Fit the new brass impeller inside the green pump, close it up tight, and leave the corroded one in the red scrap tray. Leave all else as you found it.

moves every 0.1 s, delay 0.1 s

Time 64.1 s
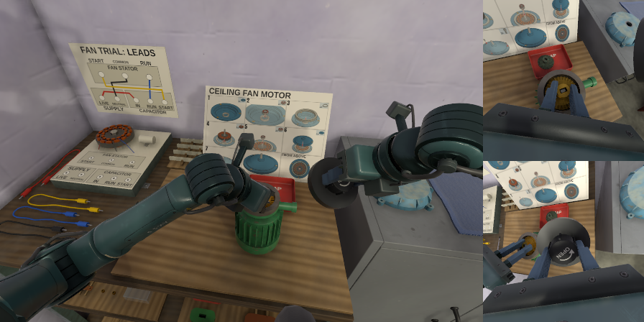C540 R548581334480583553598519507048e622546265 L512600342544573552576500435023e425597296 E512540

L500499500
hold
hold
hold
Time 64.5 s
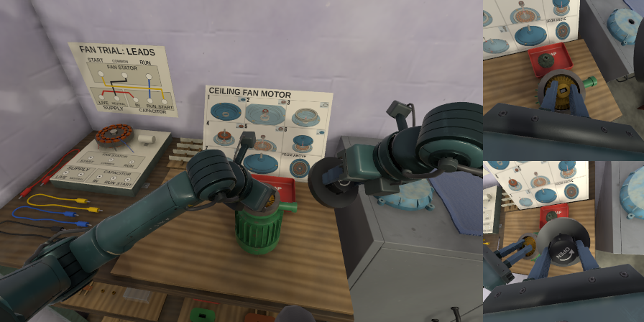C540 R548581334480583552598519507048e622546265 L512600341543575550576500435023e426596297 E512540

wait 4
L500498500
hold
hold
L500499500500500500519
L500500500
hold
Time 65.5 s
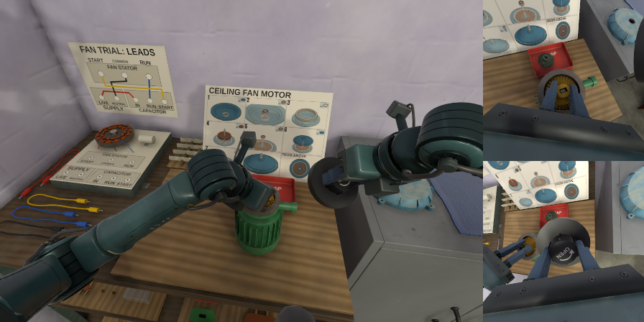C540 R548581334480583552598519507048e622546265 L513600341543575550576500435027e426596297 E512540

hold
hold
hold
hold
hold
